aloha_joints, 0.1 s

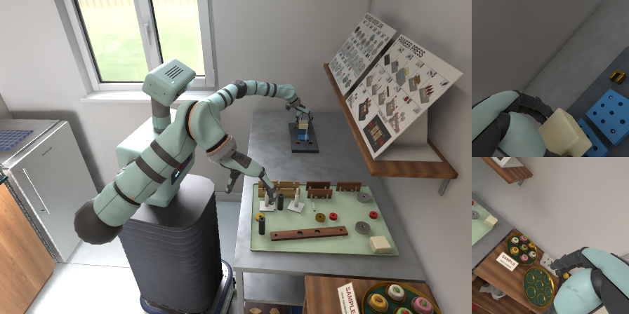R joints 113 92 -58 100 137 -118 77, 456 -325 436, 0 0 -100, 100 0 0, 81, tips 13 -10 103, 18 89 104, 3 90 105. L joints 59 92 -76 49 145 -47 -18, 492 701 81, 0 0 -100, -98 -20 0, 47, tips 13 -10 104, 20 -69 105, 6 -70 106. Torso joints 231. Base. Camera 586 -796 874, -26 78 -57, 96 29 -4
[1.030, 1.606, -1.327, 0.857, 2.533, -0.820, -0.320, 0.58, 0.013, -0.010, 0.104, 0.020, -0.069, 0.105, 0.006, -0.070, 0.106, 1.976, 1.603, -1.008, 1.741, 2.387, -2.062, 1.340, 1.00, 0.013, -0.010, 0.103, 0.018, 0.089, 0.104, 0.003, 0.090, 0.105, 0.231, 0.000, 0.000, 0.000]

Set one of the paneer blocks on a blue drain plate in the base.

[0.999, 1.587, -1.319, 0.852, 2.536, -0.788, -0.342, 0.40, 0.013, -0.014, 0.104, 0.020, -0.067, 0.105, 0.006, -0.067, 0.105, 1.975, 1.604, -1.008, 1.742, 2.386, -2.061, 1.340, 1.00, 0.013, -0.010, 0.103, 0.018, 0.089, 0.104, 0.003, 0.090, 0.105, 0.231, 0.000, 0.000, 0.000]
